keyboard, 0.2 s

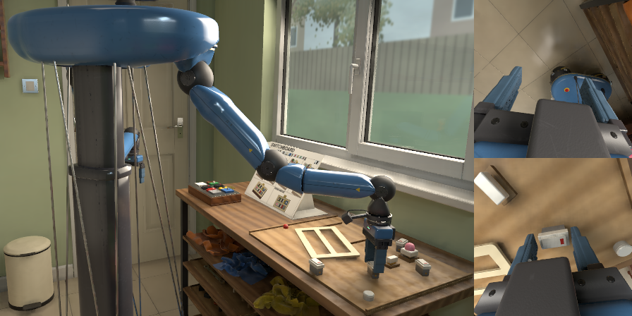R 408 501 1054, 0 100 0, 5 0 -100, 55. L -506 471 1875, 0 100 0, 94 0 -35, 94. Base. Camera 548, 0 18 98, 100 -2 0

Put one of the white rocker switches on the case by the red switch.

R> r1 x40
